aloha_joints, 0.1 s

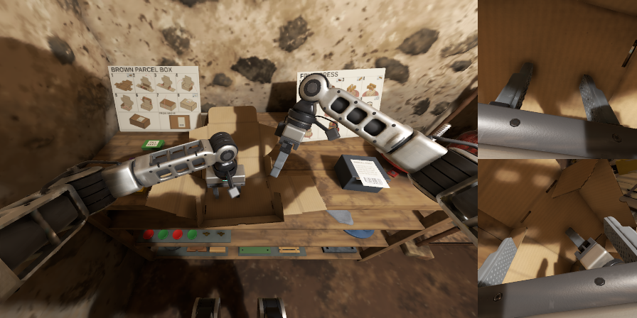R joints 66 33 -59 88 93 -103 -11, 439 -117 943, -27 28 -92, -84 39 37, 110. L joints 59 19 -76 92 61 -94 73, 418 39 815, 0 0 -100, -7 100 0, 60. Torso joints 406. Base. Head 0 45. Camera 120 0 1281, 71 0 -71, 0 -100 0
[1.025, 0.329, -1.324, 1.607, 1.064, -1.638, 1.270, 0.54, 1.158, 0.569, -1.037, 1.533, 1.616, -1.798, -0.189, 1.00, 0.406, 0.000, 0.000, 0.000, -0.001, 0.786]

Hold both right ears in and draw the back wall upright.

[1.012, 0.326, -1.333, 1.588, 1.057, -1.619, 1.259, 0.55, 1.245, 0.541, -1.135, 1.481, 1.607, -1.799, -0.322, 1.00, 0.406, 0.000, 0.000, 0.000, 0.000, 0.785]
